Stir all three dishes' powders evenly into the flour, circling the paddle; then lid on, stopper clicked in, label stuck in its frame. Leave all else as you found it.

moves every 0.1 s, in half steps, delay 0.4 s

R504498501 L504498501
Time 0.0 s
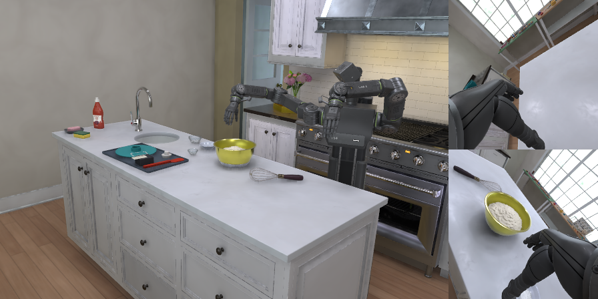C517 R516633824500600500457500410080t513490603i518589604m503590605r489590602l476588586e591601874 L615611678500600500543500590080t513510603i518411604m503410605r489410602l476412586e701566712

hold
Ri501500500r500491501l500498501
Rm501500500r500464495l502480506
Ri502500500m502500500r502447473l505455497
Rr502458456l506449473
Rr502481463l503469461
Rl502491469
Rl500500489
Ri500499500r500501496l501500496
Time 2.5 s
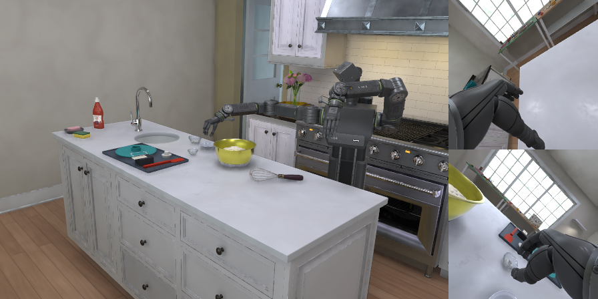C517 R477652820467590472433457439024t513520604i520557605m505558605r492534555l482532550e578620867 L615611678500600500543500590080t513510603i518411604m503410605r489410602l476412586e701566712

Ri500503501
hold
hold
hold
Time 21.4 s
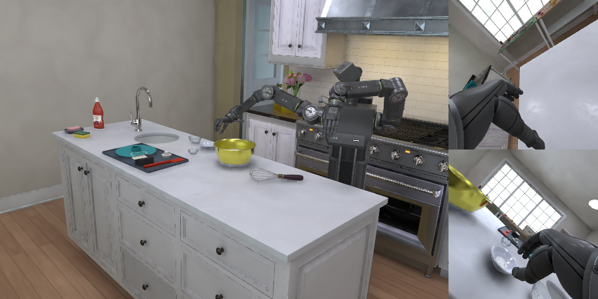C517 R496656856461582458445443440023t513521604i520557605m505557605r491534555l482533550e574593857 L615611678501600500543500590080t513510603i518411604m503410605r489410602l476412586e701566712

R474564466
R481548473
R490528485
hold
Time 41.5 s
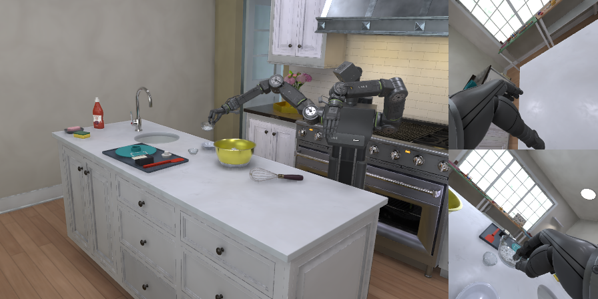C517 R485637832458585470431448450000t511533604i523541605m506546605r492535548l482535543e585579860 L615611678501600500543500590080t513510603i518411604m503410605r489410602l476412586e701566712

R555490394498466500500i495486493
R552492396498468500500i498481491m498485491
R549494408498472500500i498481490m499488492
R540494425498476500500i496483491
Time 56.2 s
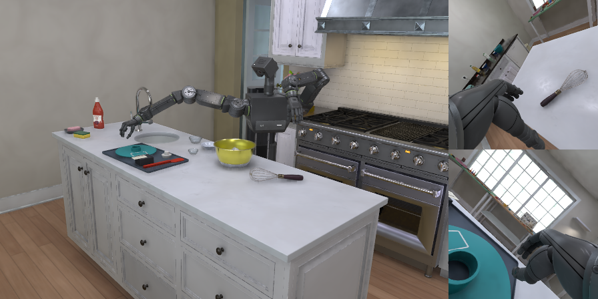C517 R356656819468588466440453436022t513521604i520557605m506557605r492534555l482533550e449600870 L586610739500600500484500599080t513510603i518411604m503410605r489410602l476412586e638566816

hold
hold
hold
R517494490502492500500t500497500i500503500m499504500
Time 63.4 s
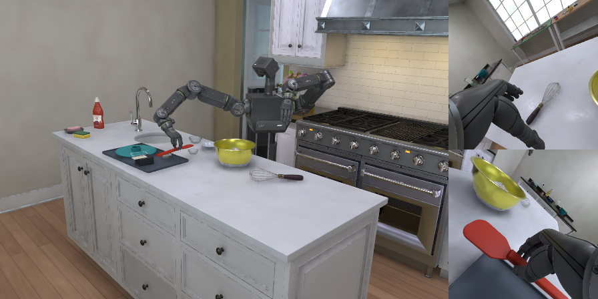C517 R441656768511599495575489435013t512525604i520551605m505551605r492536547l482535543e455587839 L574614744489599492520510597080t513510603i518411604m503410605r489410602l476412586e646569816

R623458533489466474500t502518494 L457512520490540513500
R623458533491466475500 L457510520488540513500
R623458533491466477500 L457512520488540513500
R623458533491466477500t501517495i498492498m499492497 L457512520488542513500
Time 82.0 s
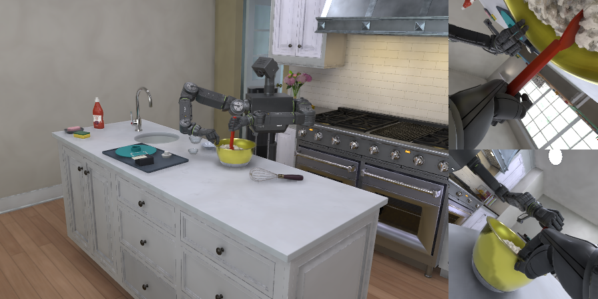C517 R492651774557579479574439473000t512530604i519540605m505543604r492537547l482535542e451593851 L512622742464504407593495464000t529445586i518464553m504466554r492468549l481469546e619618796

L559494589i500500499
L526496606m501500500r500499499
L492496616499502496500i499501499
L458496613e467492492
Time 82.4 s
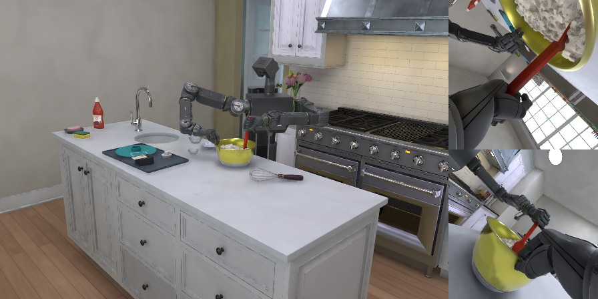C517 R492651774557579479574439473000t512531604i519540605m505543604r492537547l482535542e451593851 L531621743464503407593497464000t529445586i518464554m504466554r492468549l482469546e638618796

L430496602
L407498578500504498500
L394498552m499499499
L388498521502504500500
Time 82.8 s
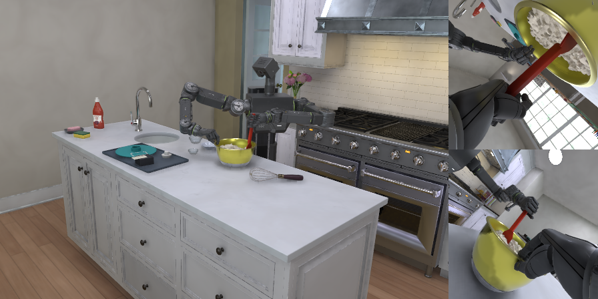C517 R492651774557579479574439473000t513530604i519540605m505543604r492537547l482535542e451593851 L535621761464502407593496464000t529445586i517465554m505466554r492468549l481469546e647620798

L392498494502504502500i501499499
Rt510532483i496483490m498486490 L404498463502506502500i501498499
L424498437r500498500
L451498413501504504500
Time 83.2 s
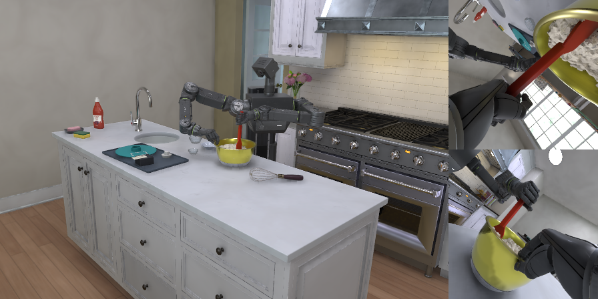C517 R492651775557579479574439473000t512530604i518540604m505543604r492537547l482535542e451593851 L520620773462502407592494462000t529445586i517466553m505467554r492469549l481469546e632619795

Rm498488492 L479496398501504504500
L513496389i500498500
L543496391500504502500
Rt510531483i495482489m498486490 L574496401500504502500
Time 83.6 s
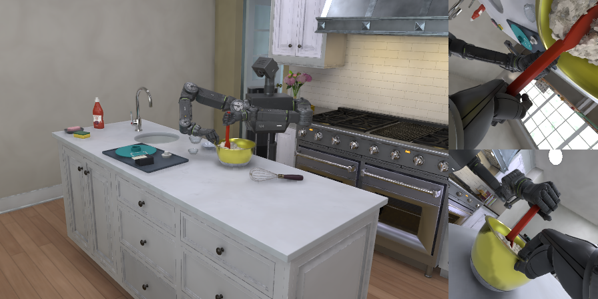C517 R492651774557579479574439473000t513530604i519540604m506542604r492537547l482535542e451593851 L501621766460503408591493460000t529446586i517465553m504467553r492468549l481469546e615618796

L594496420498504502500m501499500
L608496444498504502500r499499499
Rm498487491 L615498473498504500500
L614498505m500499500
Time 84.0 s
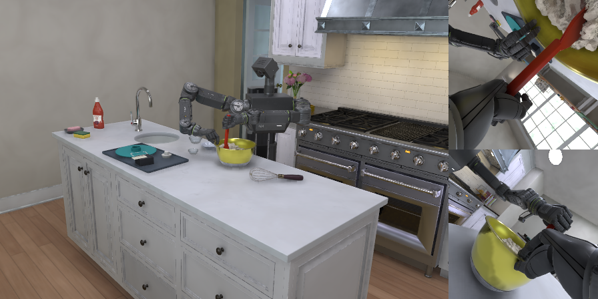C517 R492651774557579479574439473000t513530604i519540604m505543604r492537547l482535542e451593851 L502621746458504410590494457000t529445586i517464553m504466553r492468550l481469546e613616797

L604498534498504498500
Ri495481489m498485490 L586498562i500501500r500499499
L563500585497506496500m499500500
L534500606497506496500
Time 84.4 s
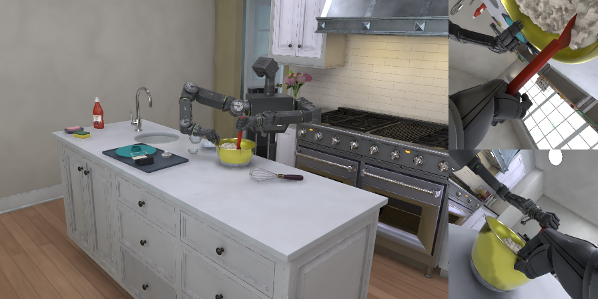C517 R492651774557579479574439473000t513531604i519540605m506543604r492537547l482535542e451593851 L521620737455503411589496455000t529445586i518464553m505466553r491468549l482469546e627614795

L503498615
L470500617498506498500i500500499e490504497
L441500607500506498500
L417502590i499500498
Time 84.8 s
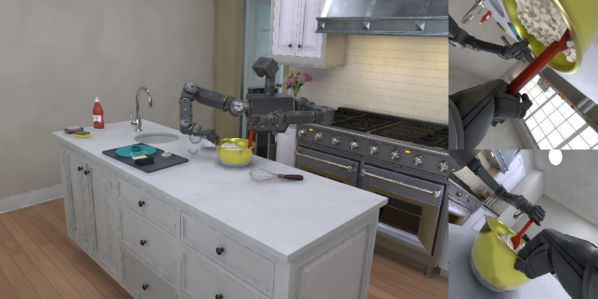C517 R492651774557579479574439473000t513531604i519540605m506543604r492537547l482535542e451593851 L534620746454503411589497454000t529445586i518464554m505466554r492468549l482469546e646616798

L402502566502504498500
L392502536502506500500
L395502504i500499499
L403502473500504502500
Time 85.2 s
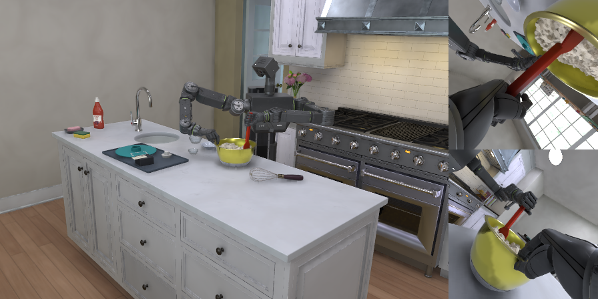C517 R492651775557579479574439473000t513531604i519540605m506543604r492537547l482535542e451593850 L529620767451502413587495451000t529445586i517465554m504466554r492469549l481469545e646618798

L425502460500504502500r500498499
Ri496483490m498486491 L458500468i501498499
L486498486m501498500
Li501498500
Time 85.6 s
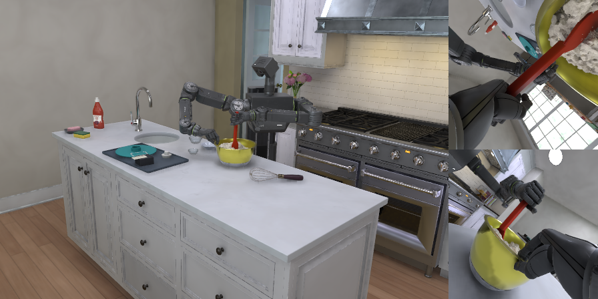C517 R492651774557579479574439473000t513530604i519540604m506543604r492537547l482535542e451593850 L510621772449503414586494449000t529445586i517466553m504467554r492469549l481469546e629618795

Rm498485490
Li500498500
L499498490
L492500457502500502500
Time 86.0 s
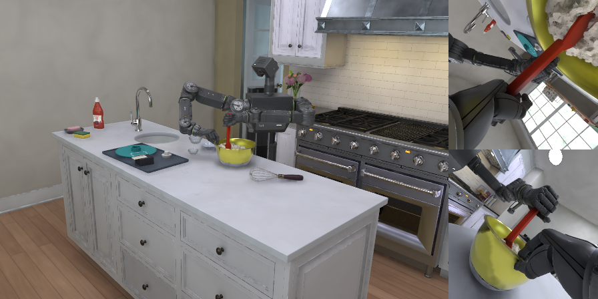C517 R492651774557579479574439473000t513530604i519540604m505543604r492537547l482535542e451592850 L501622767447503415585494447000t529445586i517465553m505466554r492468549l481469546e619617796

L493502420502502502500m499499499
L512502397502504502500
L538502394500504502500
L571500407498504502500i500499500r500498500
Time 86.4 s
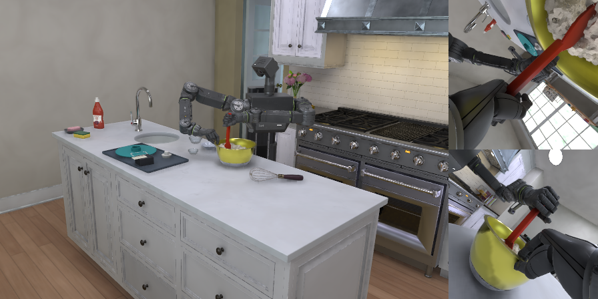C517 R492651775557579479574439473000t513530604i519540604m506543604r492537547l482535542e451593850 L501622766447503415585494447000t529445586i517465553m505466554r492468549l481469546e619617796

L592500430498504500500
L606502462498504500500
L608502494498504500500
L597504531496506497500i499500500r499499499
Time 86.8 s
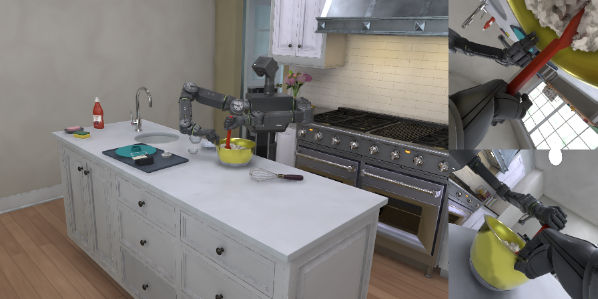C517 R492651774557579479574439473000t513531604i519540604m506543604r492537547l482535542e451593850 L502623750445504416584495445000t529445586i518464553m504466553r492468549l481469546e617615796

L576504563496506497500m500500501
L544506593496506497500i500501500
L510504608498506498500
L471504611498506498500i500501499
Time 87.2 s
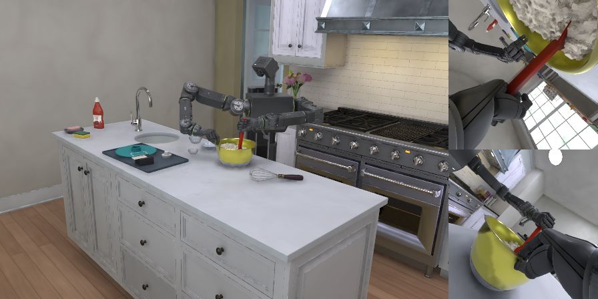C517 R492651774557579479574439473000t513531604i519540605m506543604r492537547l482535542e451593850 L521623742443503418582497443000t529445586i518464553m504466553r492468550l482469546e630614795

Rt511530484 L438502599i500500499
L414502569m500500499
L403502531
L409500488
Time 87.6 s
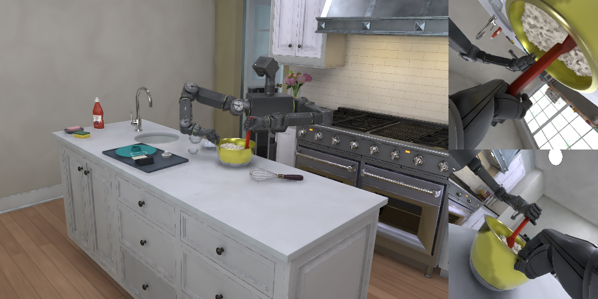C517 R492651774557579479574439473000t513531604i519540604m506543604r492537547l482535542e451593850 L528624757441503419580495441000t529445586i517465554m504466554r491468549l481469546e644617797

L428500450m501499499r500498499
L467498419r501498499
L507498404502500502500i500498499m500498500
L550498410
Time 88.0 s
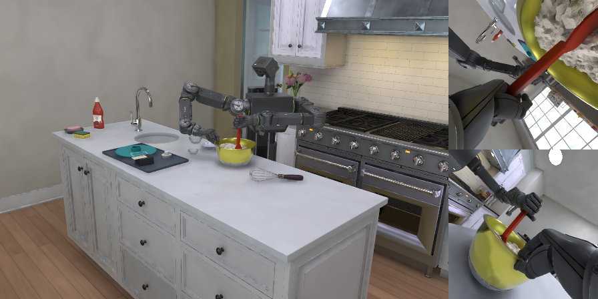C517 R492651775557579479574439473000t514530604i519540604m506543604r492537547l482535542e451593850 L512625767440503420579494440000t529446586i517466554m504467554r491469549l481469546e634619796

L581498434
L595498481
L586498524r499499499
L554500564i501500499
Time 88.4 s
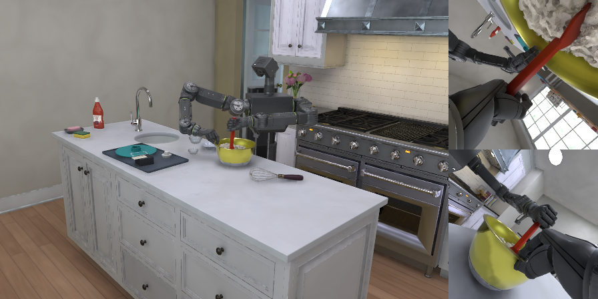C517 R492651775557579479574439473000t514530604i519540604m506543604r492537547l482535542e451593850 L507625753439503421579495439000t529445586i517465553m505466553r492468549l482469546e623616795

L515500583
L473502583498498498500
L445500563
L430498529500496500500
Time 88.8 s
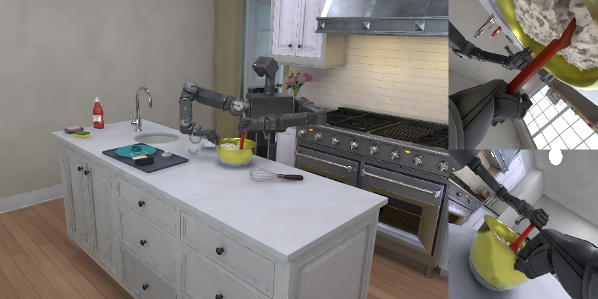C517 R492651774557579479574439473000t514530604i519540604m506543604r492537547l482535542e451593850 L521625750440503420580496439000t529445586i517464553m505466554r492468549l482469546e635616796

L435498491500494500500i500499500m500500499
L457498456502492500500
L489498434502492502500i499499500
L530498429502492502500m500499500
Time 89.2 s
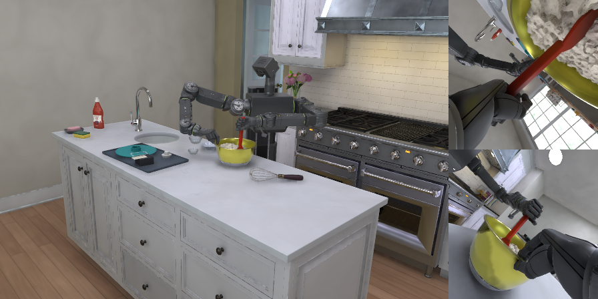C517 R492651775557579479574439473000t514530604i519540604m506543604r492537547l482535542e451593850 L516626762440503420580494440000t529445586i518465553m505466554r492468549l481469546e636619796

L562496444500492502500
L580496478500492502500
L577496516498492500500
L552498551498492500500i500500499
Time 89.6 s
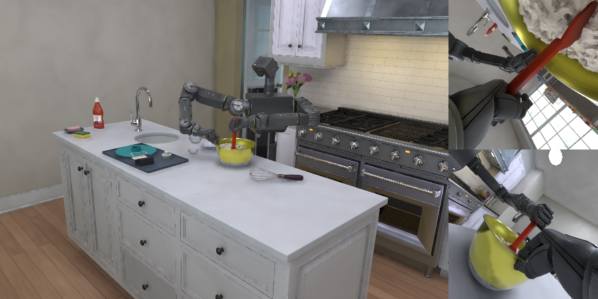C517 R492651775557579479574439473000t514530604i519540604m506543604r492537547l482535542e451593850 L509626754444503417582494444000t529445586i517465553m505466553r492468549l481469546e626618795

L518500573498492498500
L477500578498492498500
L447498565498492498500i500500499
L425498532500492500500r500498500
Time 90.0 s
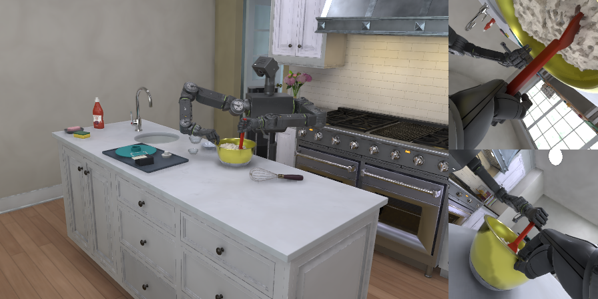C517 R492651774557579479574439473000t514530604i519540604m506543604r492537547l482535542e451593850 L522625751448503415585496448000t529445586i517464554m505466554r492468549l481469546e635619796

L424498496
L444498450502494502500i501499499
L480496421502492502500
L532496410502492502500
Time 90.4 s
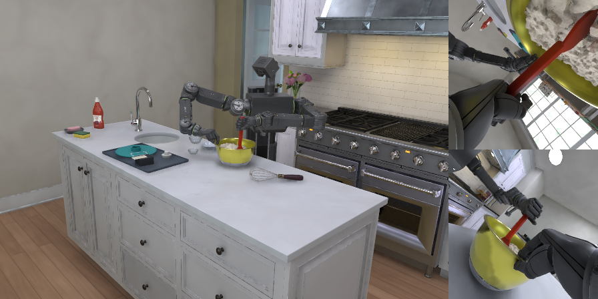C517 R492651775557579479574439473000t514530604i519540604m506543604r492537547l482535542e451593850 L518626762453503412588494452000t529445586i517465553m505466554r492468549l481469546e635623796

L575496423500492502500m499500500r500499499
L604496462500492502500
L603496496
L571496510498496500500
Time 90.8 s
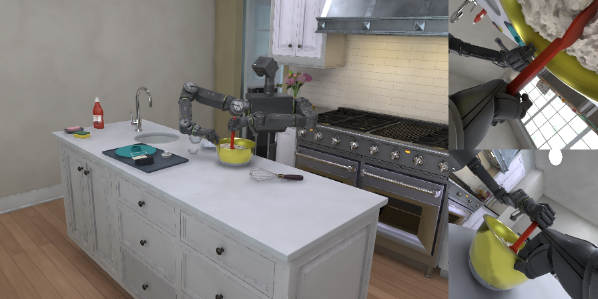C517 R492651775557579479574439473000t514530604i519540604m506543604r492537547l482535542e451593850 L509626753456503410590494456000t529445586i518465553m505466554r492468549l481469546e623622796

hold
Li499500500m501500500
hold
Rt509530485m498485489 Li499501500r499499499l499495496
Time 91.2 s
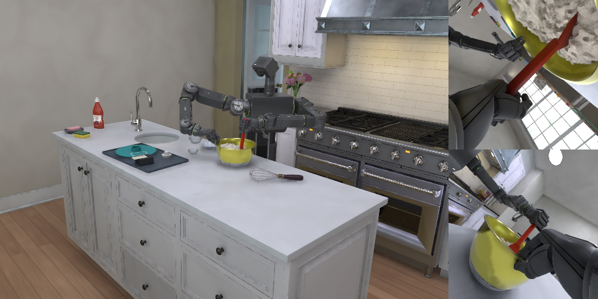C517 R492651774557579479574439473000t514530604i519540604m506543604r492537547l482535542e451593850 L523625746460504409591496459000t529445586i518464553m504466554r492468549l482469546e634622796

L505500509
L517500539496498497500m500499500
L524498574498496498500i500500499
L503498601498496498500r500499500
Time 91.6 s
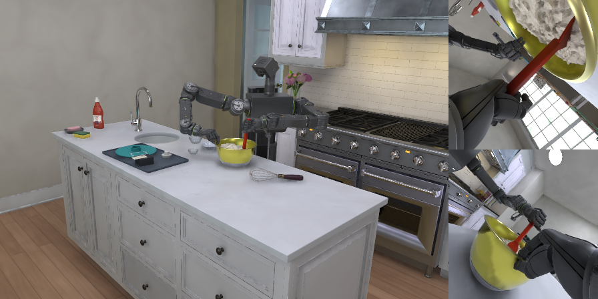C517 R492651774557579479574439473000t514531604i519540605m506543604r492537547l482535542e451593850 L527625747461503408592497461000t529445586i517464554m505466554r492468549l482469546e638623796

L467496607498496498500e466504495
L425494591i501500499
L401492561
L392492520
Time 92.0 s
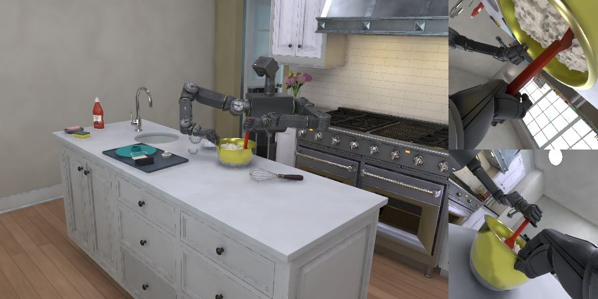C517 R492651774557579479574439473000t514531604i519540605m505543604r492537547l482535542e451593850 L530625754462503407593496462000t529445586i517465554m505466554r491468549l481469546e641624797

L397492482502500500500m500499499r500498499
L421492445
L451492417m500499499
L494492398i500498499
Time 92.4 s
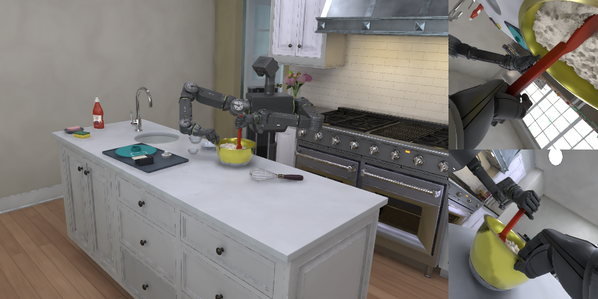C517 R492651775557579479574439473000t513530604i519540604m505543604r492537547l482535542e451592850 L517624768464502407593494464000t529445586i517466554m505467554r491469550l481469546e631625796

L531492393
L568490402
L594490420i500499500
L613490453
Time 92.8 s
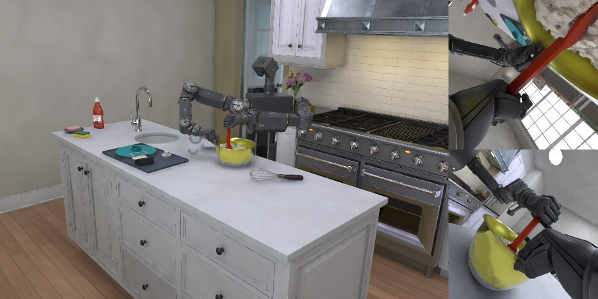C517 R491651775557579479574439473000t513530604i519540604m505543604r492537547l482535542e451592850 L503624757464503407593493464000t529446586i518466553m505466554r492468549l481469546e616622796

L619492484
L612492521
L596494551
L570494582
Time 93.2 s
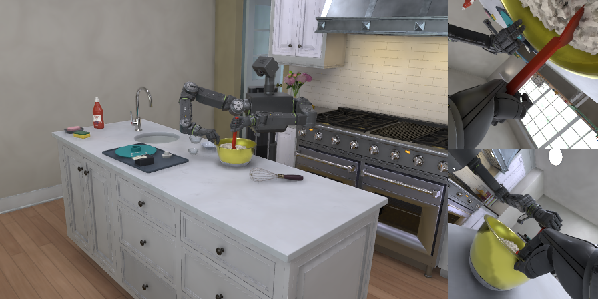C517 R492651774557579479574439473000t513530604i519540604m505543604r492537547l482535542e451592850 L514622741464504407593495463000t529445586i518464553m505466553r492468549l482469546e621619796

L541494600
L505494612i499501499e518500504
L474494616e480498495
L441496607500502498500e447494487
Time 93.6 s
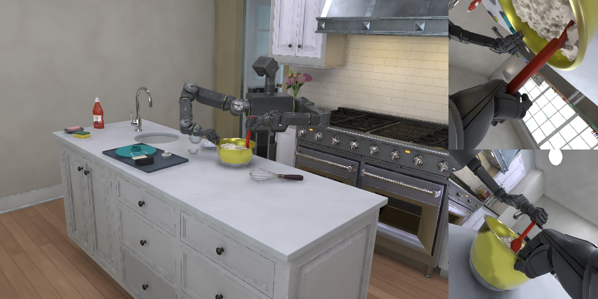C517 R492651774557579479574439473000t513530604i519540604m505543604r492537547l482535542e451593850 L533621745464503407593497464000t529445586i518464553m505466553r492468549l482469546e640620796

L417498590500504498500r500499499e413494484
L397498563e395498486
L388498535502504500500i501500499
L391498503502504500500
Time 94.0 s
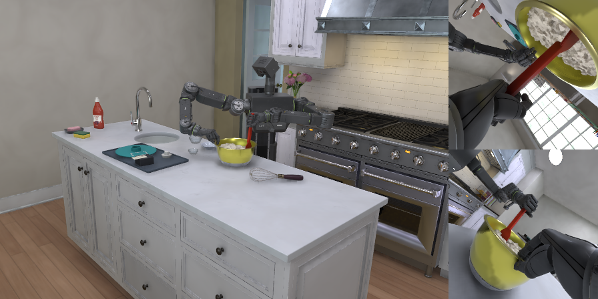C517 R492651774557579479574439473000t513530604i519540604m505543604r492537547l482535542e451593850 L534621761464502407593496464000t529445586i517465554m505466554r492468549l481469546e646621798

L398498476502506502500i501499499
L416498446
L438498421501504504500i500498499l500496495
L471498403502504502500
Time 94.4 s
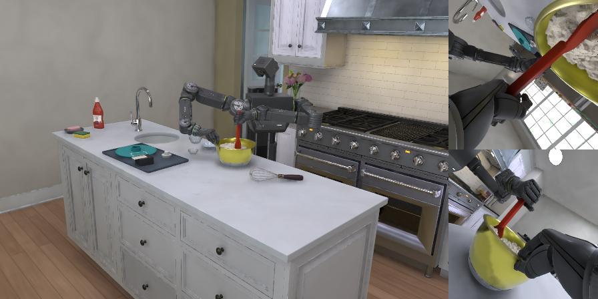C517 R492651774557579479574439473000t513530604i519540604m505543604r492537547l482535542e451593850 L515621773462503407592494462000t529445586i517466553m505467554r492469549l481469546e629621795

L501498391502504502500
L535498390502504502500r499499499
L561496395499504504500i500499500
L586496415498504502500m499499501
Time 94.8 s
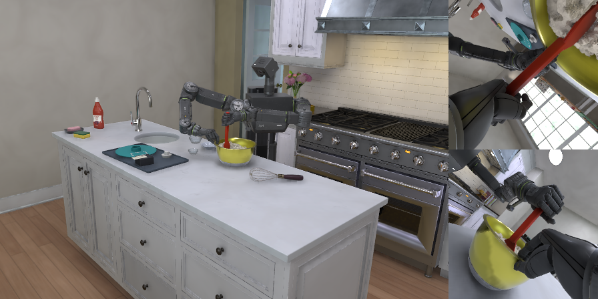C517 R492651775557579479574439473000t513530604i519540604m505543604r492537547l482535542e451593850 L499621763460503409591494459000t529445586i517465553m505466553r492469549l481469546e614619797

L604498435498504502500
L614498465498504500500l499495495
L616498493498504500500r500498499
L607498527498504498500
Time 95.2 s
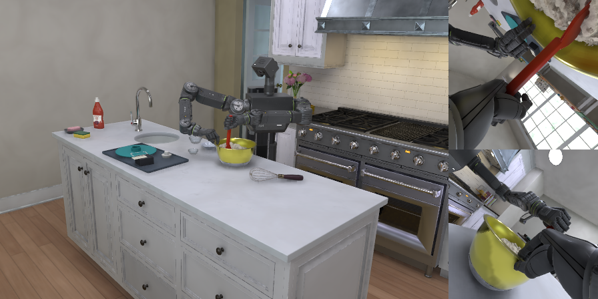C517 R492651774557579479574439473000t513530604i519540604m505543604r492537547l482535542e451593850 L505621744457503410590495457000t529445586i517465553m505466553r491469549l482469546e615616796

L594500555498504498500
L568500582m501500499
L541500600497506496500
L507500614i500501500l499495496
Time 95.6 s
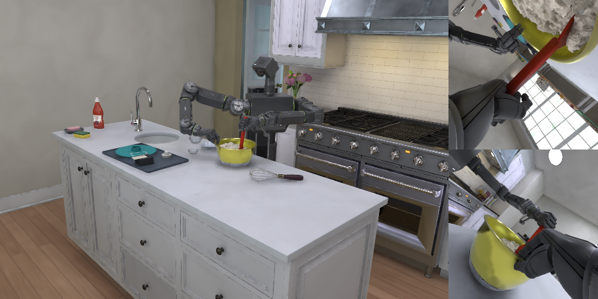C517 R492651774557579479574439473000t513530604i519540604m505543604r492537547l482535542e451593850 L524621738455503411589497455000t529445586i517464553m504466554r491468549l482469546e631615795

L476502618499506496500
L445502610500506498500i500501499m500500499
L421502594500506498500
L402502568
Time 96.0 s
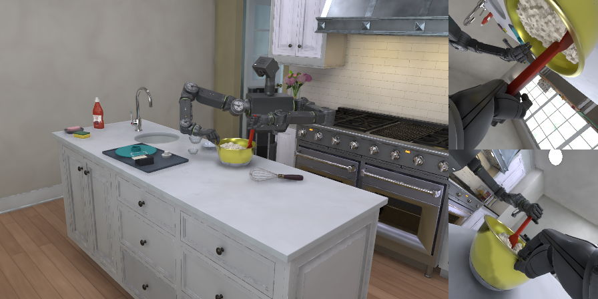C517 R492651774557579479574439473000t513530604i519540604m505543604r492537547l482535542e451593850 L535621752453503412588496453000t529445586i517464554m505466554r492468549l482469545e647617798

L399502543502504500500e401496487
Re501500496 L428500523i500499499e426498492
hold
hold
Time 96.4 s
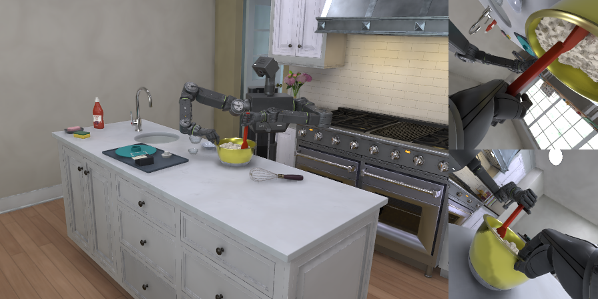C517 R492651775557579479574439473000t513530604i519540604m505543604r492537547l482535542e451593850 L525621770451502413587494450000t529445586i517465554m505466554r491468549l481469546e643621797

L503498504m500499500
L501498504502500502500i500498499
L498498502
L471500488502502502500
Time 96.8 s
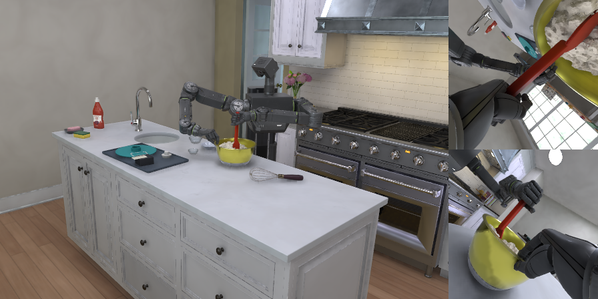C517 R492651774557579479574439473000t513530604i519540604m505543604r492537547l482535542e451592850 L513622773449503414586494449000t529445586i517466554m505467554r491468549l481469546e630620795

L441500470r500498499
L431502442502504502500i500498499
L442502420
L475502402501504504500
